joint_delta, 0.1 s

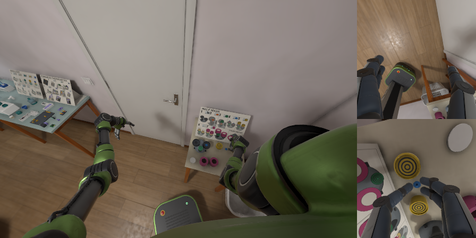R joints 53 11 63 17 -36 154, 395 -599 854, 0 1 -100, -79 61 1, 13, tips 0 -16 146, 12 15 146, -12 15 146. L joints 6 35 55 38 -71 110, 717 221 1031, 5 0 -100, 55 -84 3, 126, tips 0 75 145, 12 -74 147, -12 -74 147. Torso joints 833. Base. Camera 106 -24 1832, 59 -19 -79, -30 -95 0

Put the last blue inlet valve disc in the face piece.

R477505472486529525499t500500500i500500500m500500500 L500500499500500500500 B500500500
